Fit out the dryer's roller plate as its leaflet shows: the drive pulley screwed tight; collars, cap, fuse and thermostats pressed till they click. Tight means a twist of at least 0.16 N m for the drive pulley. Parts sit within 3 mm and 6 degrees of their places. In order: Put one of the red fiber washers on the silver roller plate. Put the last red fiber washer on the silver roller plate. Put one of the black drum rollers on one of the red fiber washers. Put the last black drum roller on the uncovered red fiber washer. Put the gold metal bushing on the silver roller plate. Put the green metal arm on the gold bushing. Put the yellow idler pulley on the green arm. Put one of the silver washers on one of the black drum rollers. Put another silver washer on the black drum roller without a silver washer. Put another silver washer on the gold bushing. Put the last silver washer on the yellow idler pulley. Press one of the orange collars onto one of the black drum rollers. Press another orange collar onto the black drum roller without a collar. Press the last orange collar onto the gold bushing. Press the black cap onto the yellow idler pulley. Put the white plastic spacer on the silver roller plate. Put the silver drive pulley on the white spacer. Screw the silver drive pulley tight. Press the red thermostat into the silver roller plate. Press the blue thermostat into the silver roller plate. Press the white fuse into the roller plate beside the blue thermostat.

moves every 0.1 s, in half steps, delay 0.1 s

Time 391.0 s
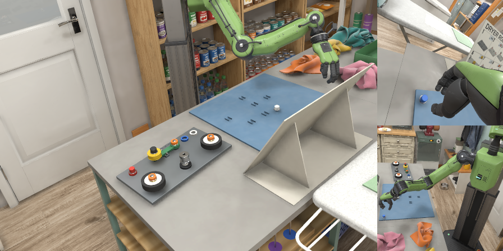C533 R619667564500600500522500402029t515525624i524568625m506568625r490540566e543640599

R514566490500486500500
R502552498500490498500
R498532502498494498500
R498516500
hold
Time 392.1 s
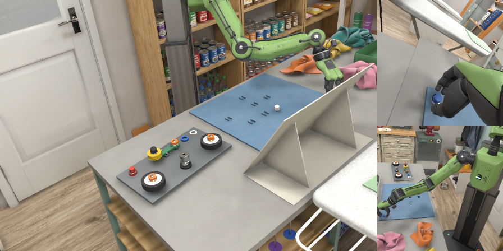C533 R622681561500600500533500406029t515525624i524568625m506568625r490540566e542643602

Rt500505500i500495500
Rt500504500i500495500m500496500
Rt500504500i500495500m500496501
Rt500504500i500495500m500496501
Rt500502500m500495500
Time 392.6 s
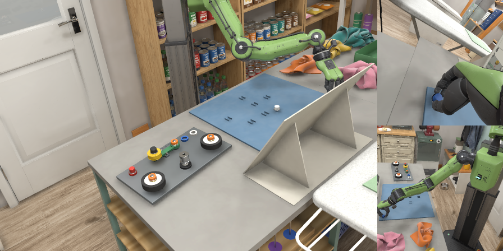C533 R622681561500600500533500406015t515532625i524560626m506562625r490540566e542643602

Rt500499500i500500499m500494500
Rt500505499i499497499m500498499
Rt501511497i499495499m500497498r500500498
Rt501511497i499496499m500499498r500500497
Ri499496498m500497498
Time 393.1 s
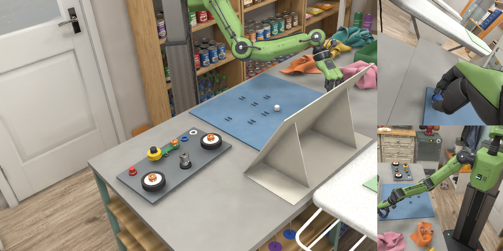C533 R622681561500600500533500406012t515532625i524559626m506560626r490540565e542643602

Rt501509497i499495498m500496498r500500497
Rr500500497
Rt501509497
Ri499494498r500500497
Rt501510497m500495498
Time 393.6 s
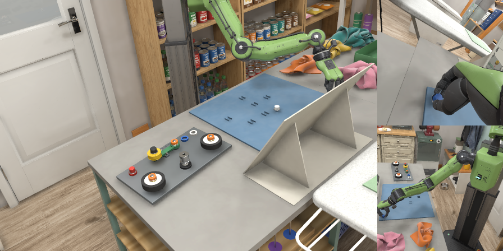C533 R622681561500600500533500406012t515533624i524559625m506560625r490540560e542643602

R500494500r500501497
R500484500500502500500
R500464500500506500500t501511497i499494498
R500442500500510500500r500501499
R498426502500512500500
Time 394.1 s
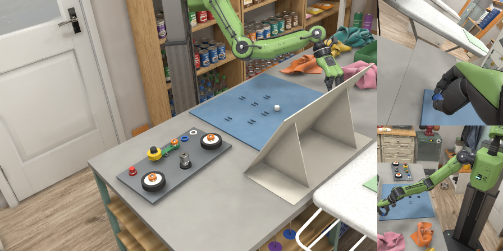C533 R622676561500600500530500405012t515533624i524559625m506560625r490541557e542642601

R491420503500514500500i499493498r500501499
R490436500500512500500t501512497m499494498r500501499
R492468499
hold
Rt502513496
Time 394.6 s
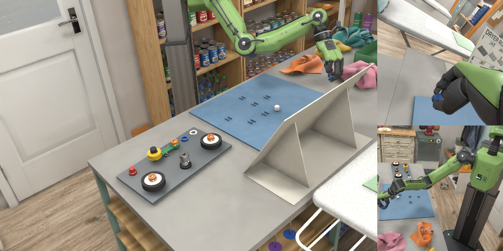C533 R621662561500600499522499402011t515533624i524558625m506560626r490543556e545638598

R500500502
B500500498
B500500491
R500500500500502500500 B500500479
R498500498 B500500467
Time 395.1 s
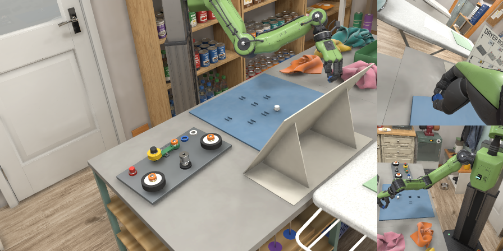C533 R619662560500600500520499402011t515533624i524559625m506560626r490543556e545638598

B500500457
B500500448
R500500500 B500500440
R498500500 B500500432
B500500426
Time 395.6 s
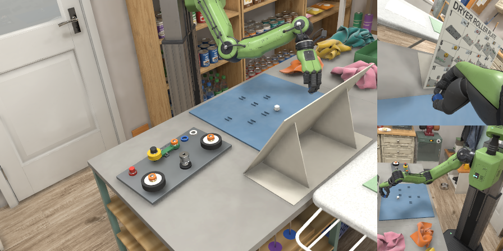C533 R593662540500600500502500400011t515533624i524559625m506560626r490543556e528638592

B500500421
B500500418
B501500417
B501500417
R500500500 B500500418
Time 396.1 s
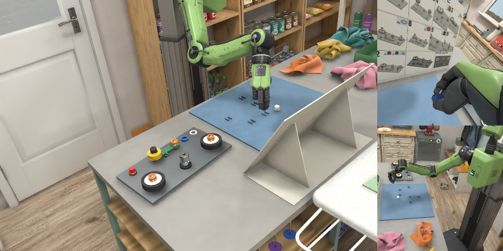C533 R544662519500600500473500404011t515533624i524559625m506560626r490543556e498638587

B500500420
B500500424
Rt502512496i498492497 B500500430
B500500437
B501500446
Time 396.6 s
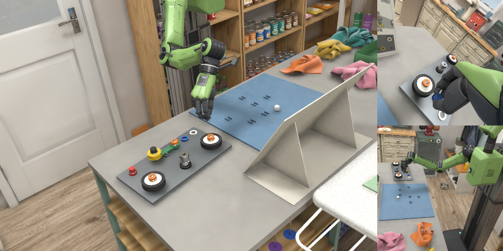C533 R495663513500600500448500414011t515533624i524558625m506560626r490543556e468638591

B501500455
R503500500 B500500465
B500500475
R501498502 B500500487
R503498500
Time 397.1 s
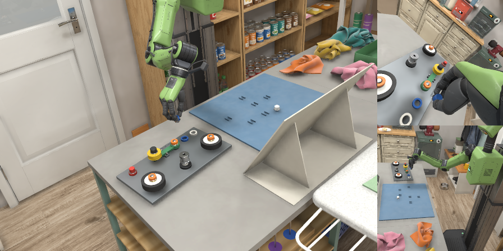C533 R471662515500600500437500422011t515533624i523558625m506560625r490543556e452638597

hold
hold
hold
hold
R513512491500490500500
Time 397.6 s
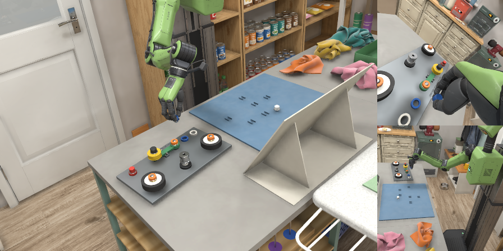C533 R471662515500600500437500422011t515533624i523558625m506560625r490543556e453638597

R525524480500480500500
R530534479500478500500
R522538483500482500500
R513544491500486500500
R506544498500490500500
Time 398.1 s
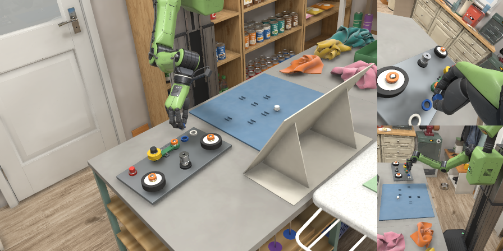C533 R477671511500600500450500413011t515533624i523558625m506560625r490543556e457640598

R503538500500494500500
R500528500500496500500
R500516500
hold
hold
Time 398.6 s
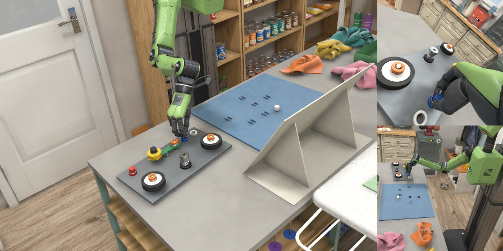C533 R477677511500600500453500412011t515533624i523558625m506560625r490543556e457641600

hold
R500506500500498500500
R500514500
R501512501
hold
hold
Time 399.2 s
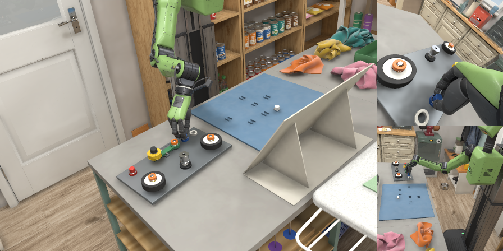C533 R477679511500600500454500411011t515533624i523558625m506560625r490543556e457642600

R500500500
Rt502515495i498491496m500494497
R500502500t503521493i498488496m500491496
R500504500t503522492i498488495
R500506500i498487495m500491496
R500506500
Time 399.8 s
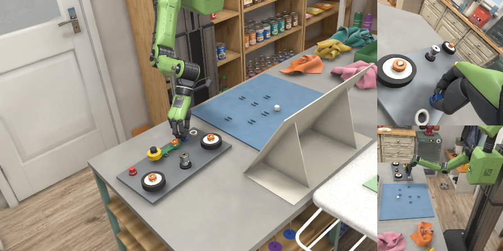C533 R477680511500600500454500411010t515533624i524558625m506559625r490543556e457642600

R500508500
R500510500
R500510500500500500500
R500510500
R500506500
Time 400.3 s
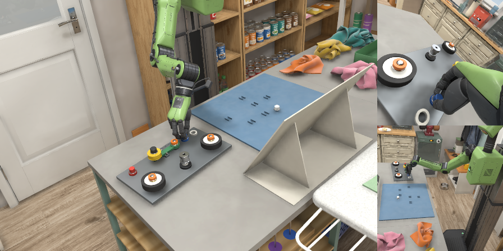C533 R477680511500600500454500411010t515533624i524557625m506559625r490543556e457642600

R500502500
R500498500
R500496500
hold
hold
R501496499
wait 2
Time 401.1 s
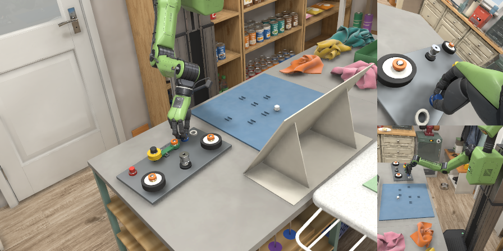C533 R477680511500600500454500411010t515533624i524557625m506559625r490543556e457642600

R500496500t502512497i499494498m500496498
Rt500501500i500500501m500499500
Rt500499500i500502500m500501500
R501498499t500498500i500503500m500503500
Rt500497499i500504499m500504499
Rt500493499i500508500m500508500r500499502
Ri500508500r500499505
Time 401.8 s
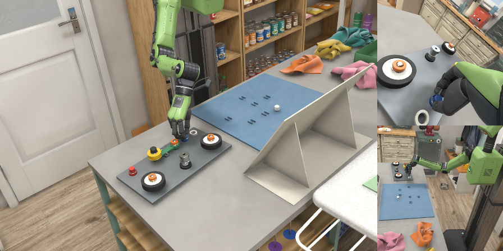C533 R477679511500600500454500411018t515529624i524561625m506563625r490543556e457642600

Rt500496500r500499505
Rr500499505
Rt500501500m501503500r500499505
R500488500m501503500r500499505
R500468500500504500500m501504500
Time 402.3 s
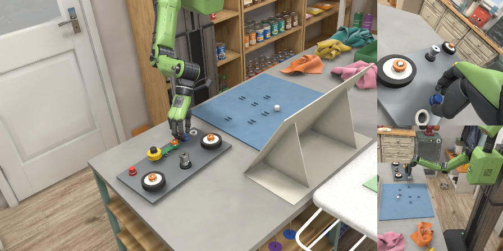C533 R477679511500600500454500411028t515524624i524568625m506567625r490541563e457642600

R510444505
R528428510500498500500m499500500
R550436520500488500500
R568466528500476500500
R580490533500466500500m500499500
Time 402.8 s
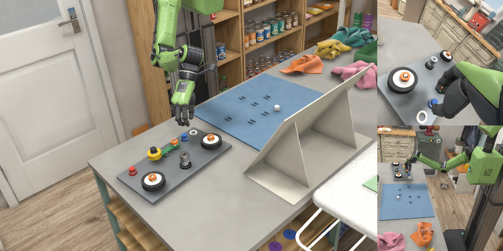C533 R484665514500600500458500409029t515525624i524568625m506570625r490540566e458640598

R583500533500464500500
R583502533500464500500
R583502533500464500500
R584500532501464499500
R586500534501464499500
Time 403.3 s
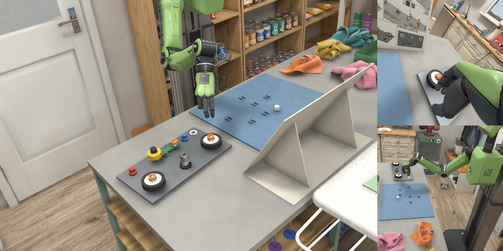C533 R504665523500600499488499401029t515525624i524568625m506569625r490540566e467646603

R586500534500464500500
R584502535500464500500
R587500535501466499500
R588500537501464499500
R588500537500464500500
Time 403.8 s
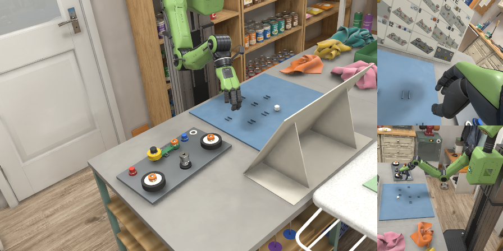C533 R526665531500600500520500402029t515525624i524568625m506569625r490540566e480650608

R591500537500464500500
R591498537501464499500
R593500538501464499500
R593500538500466500500
R588500537499468499500
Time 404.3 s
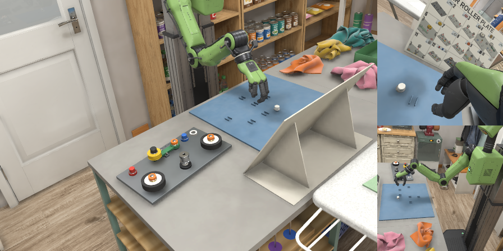C533 R549665541499600500550501413029t515525624i524568625m506569625r490540566e496650613

R565500528499476499500
R533500516
hold
hold
hold
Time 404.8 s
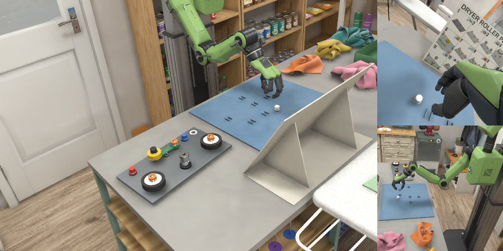C533 R559665545500600500562500421029t515525624i524568625m506569625r490540566e504648616

R525522510501492501500
R544548517501486501500
R539566517500488500500
R519570510
R505556503
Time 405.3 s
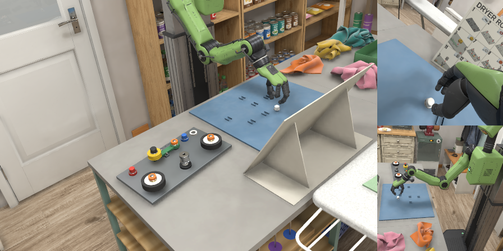C533 R566675548500600500567500426029t515525624i524568625m506569625r490540566e507649619

R501536501500500500500
R501516501
hold
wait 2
Rt500504500i500496500m500496500
hold
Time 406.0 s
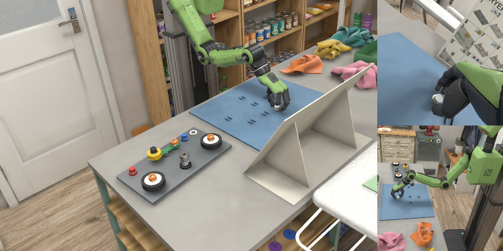C533 R566682548500600500567500426029t515525624i524568625m506569625r490540566e506650621

Ri500496500m500496500
Rt500503500i500496500m500496500
Rt500503500i500496500m500496500
Ri500496500m500496500
Rt500503500i500496500m500496500
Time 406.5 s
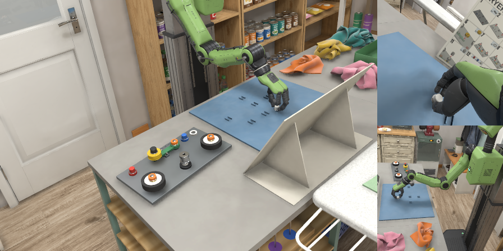C533 R566682548500600500567500426018t515530624i524562625m506563625r490540566e506650621

Rt500503500i500496500m500496500
Rt500499500i500495500m500501500
Ri500495500m500501500
Rt500505499i499499499m500497499
Rt501511497i499498498m500495498r500500497
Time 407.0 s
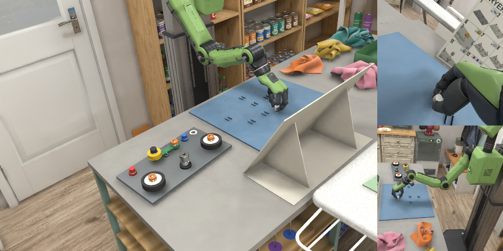C533 R566682548500600500567500426015t515530624i524557626m506561625r490540566e506650621

Rt501510498i499500499m500496499
Ri499497499m500496499r500500497
Rt501508498m500495498r500500497
hold
Rt501508498i499496499r500500497
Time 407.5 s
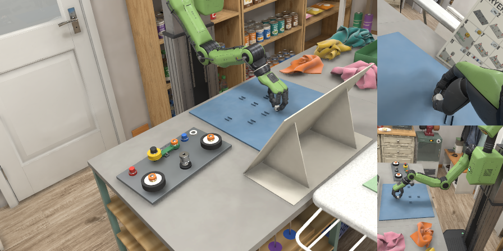C533 R566682548500600500567500426012t515532624i524558625m506560626r490540562e506650621

Rt501509498r500500497
hold
R500494500r500501497
R500484500t500510497i499495498
R499460499m500494498
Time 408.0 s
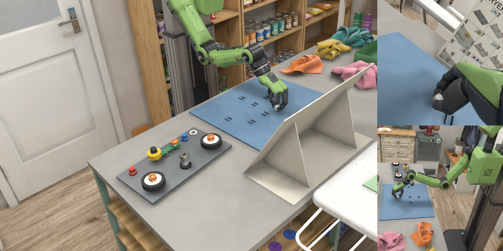C533 R566681548500600500567500426012t515532624i523558625m506560625r490541558e506650621

R499434499r500501499
R479426492500506500500
R446438484500518500500t501511497r500502499
R415458476500528500500m499493497
R401480473500534500500
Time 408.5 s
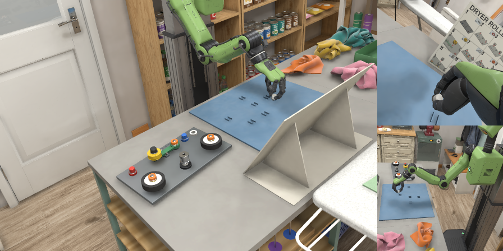C533 R561667546500600500563500423012t515532624i523558625m507560626r490543556e505648617

R398494470501536501500t501512496
R401498470501538501500
R403498471501538501500
R404498473500538500500
R407496473500538500500
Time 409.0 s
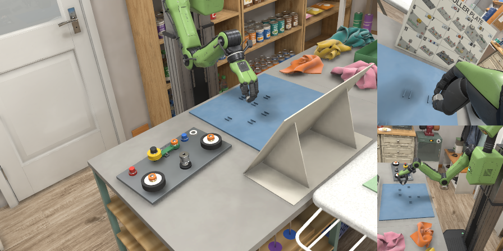C533 R536664539500600501535501406011t515533624i523558625m506559625r490544555e488651613

R410496473500538500500
R411496475500536503500
R414498475500536503500
R415498476500538500500
R418498476500538500500
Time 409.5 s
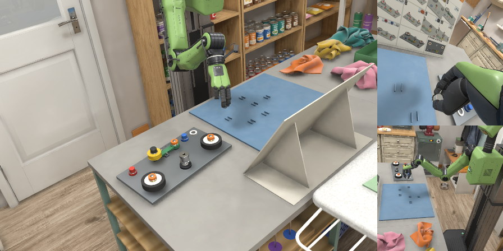C533 R514664533500600500503500400011t515533624i523558625m506559625r490544555e472650608

R419496478500538500500
R421496477501536501500
R422498478501538501500
R425498478500538500500t500511497
R426496480499536501500
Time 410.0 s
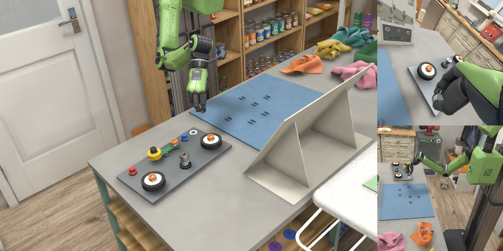C533 R493663527500600501469501405011t515533624i523558625m506559625r490544555e460646604

R429496480499536501500
R446498487500528500500
R472498493500514500500
hold
R499498501
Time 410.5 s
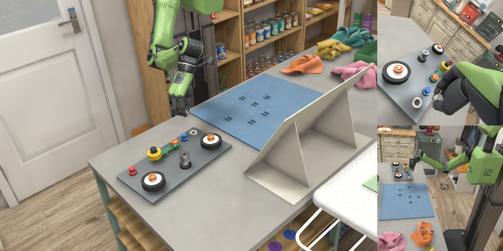C533 R479663523501600500445501416011t515533624i523558625m506559625r490544555e454642601

hold
R506508498500494500500
R519520488500484500500
R528530483501478501500
R526534485500480500500
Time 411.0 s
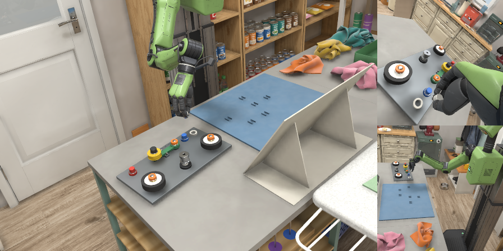C533 R480664522500600500450500414011t515533624i523558625m506559625r490544555e454642601

R519540488500484500500
R509546495500488500500
R503542500499492499500
R501534501
R500522500500498500500
